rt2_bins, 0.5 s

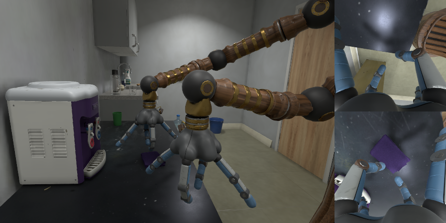R 767 -332 844, 0 0 -100, -21 98 0, 46, tips 0 -33 179, 144 0 159, 0 33 179, -144 0 160. L 649 72 874, 0 0 -100, -57 -82 0, 46, tips 0 33 179, 146 0 157, 0 -33 179, -146 0 157. Camera 774 538 1197, -10 -97 -21, -100 10 2

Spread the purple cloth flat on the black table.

0 117 138 82 128 128 128 195 128 128 128 128 128 128 128 128 128 128 128 128 128 128 128 128 128 128 194 128 128 128 128 128 128 128 128 128 128 128 128
